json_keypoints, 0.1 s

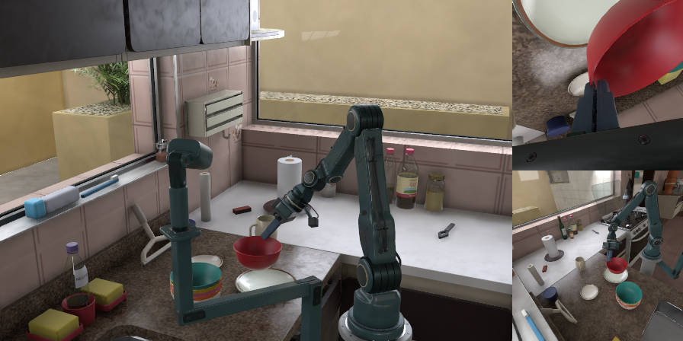R 398 58 147, 34 54 -77, -57 77 28, 2. Camera -793 864 782, 80 -52 -29, -54 -84 0
{"arm": {"points": [356.4, -6.5, 239.7, 403.9, 49.4, 144.1, 391.5, 66.1, 150.2]}}

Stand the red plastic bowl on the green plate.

{"arm": {"points": [352.2, -25.0, 208.4, 401.8, 27.6, 112.0, 389.4, 46.1, 118.5]}}
